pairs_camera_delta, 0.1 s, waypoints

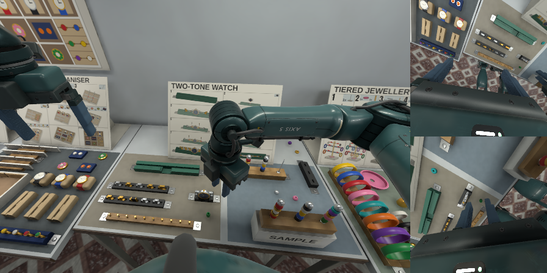R 41 133 421, 1 77 64, 62 50 -61, 29. L -300 -11 326, -1 76 65, 99 -7 9, 110. Base. Camera 490, 0 -77 -64

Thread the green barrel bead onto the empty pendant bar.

R: position x=-32 y=+68 z=+25 rotation rx=+0.0 ry=-7.1 rz=-5.5 | L: position x=+0 y=+0 z=+0 rotation rx=-0.4 ry=+0.2 rz=-0.2 | base forward=+0 left=+0 turn_left=+0.0
